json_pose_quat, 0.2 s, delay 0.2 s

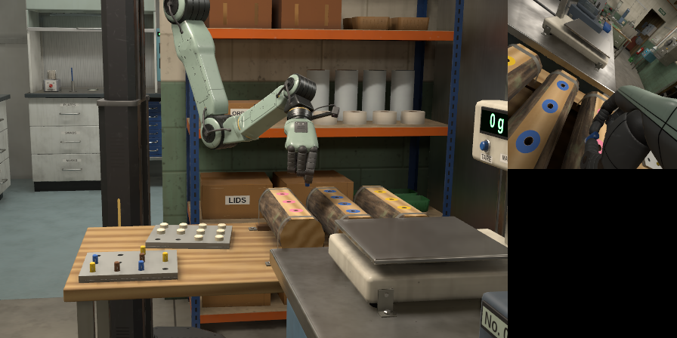R 426 -448 957, -1 0 -100, -4 -100 0, 0, tips 22 41 129, 25 67 131, 8 54 78, -13 51 70. Base. Camera 294 -2102 1302, 0 98 -18, 100 0 1
{"arm": {"position": [0.426, -0.448, 0.957], "rotation": [0.001, 1.000, -0.019, -0.005], "gripper": 0.000, "thumb": [0.022, 0.041, 0.129], "index": [0.025, 0.067, 0.131], "middle": [0.008, 0.054, 0.078], "ring": [-0.013, 0.051, 0.070]}, "base": [0.000, 0.000, 0.000]}

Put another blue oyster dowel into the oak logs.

{"arm": {"position": [0.501, -0.421, 0.942], "rotation": [0.001, 1.000, 0.003, 0.000], "thumb": [0.023, 0.045, 0.127], "index": [0.026, 0.063, 0.130], "middle": [0.008, 0.053, 0.078]}}
